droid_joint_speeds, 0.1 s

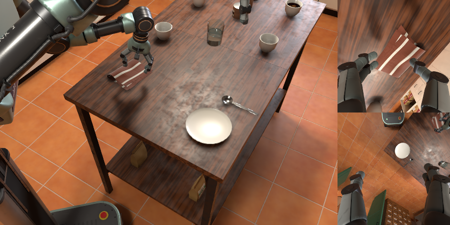R joints 111 -20 5 8 -114 -68, 623 -14 592, 0 0 -100, 0 100 0, 126, tips 0 -75 146, 12 74 147, -12 74 147. L joints 10 23 87 17 -107 -21, 426 404 83, -19 9 -98, -93 31 21, 70, tips 0 44 145, 12 -44 147, -12 -43 147. Torso joints 941. Camera 357 -608 951, 13 64 -76, 98 -21 -1

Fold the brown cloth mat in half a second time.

[0.01, 0.00, -0.02, 0.00, 0.01, 0.00, 0.00, 0.000, 0.000, 0.000, 0.000, 0.000, 0.000, 0.000, 0.000, 0.000, -0.10, 0.16, 0.13, 0.27, 0.05, 0.64, 0.44, 0.000, 0.000, 0.000, 0.000, 0.000, 0.000, 0.000, 0.000, 0.000, 0.000]
